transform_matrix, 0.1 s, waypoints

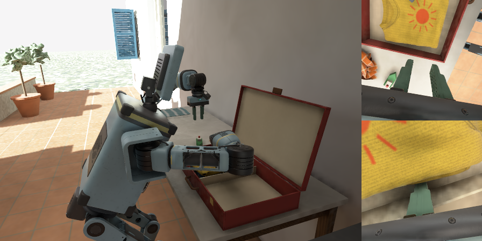R 488 -112 833, 25 1 -97, 97 2 25, 0. L 416 91 1092, 1 0 -100, -100 -1 -1, 32. Base. Camera -52 -1048 1480, 29 91 -31, 95 -31 -3
right matrix: -0.019 0.968 0.250 0.488 1.000 0.017 0.010 -0.112 0.006 0.250 -0.968 0.833; gripper: 0.000
left matrix: 0.013 -1.000 0.007 0.416 -1.000 -0.013 -0.004 0.091 0.004 -0.007 -1.000 1.092; gripper: 0.032
base: 0.000 0.000 0.000

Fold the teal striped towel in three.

right matrix: -0.018 0.968 0.250 0.503 1.000 0.016 0.010 -0.109 0.006 0.250 -0.968 0.828
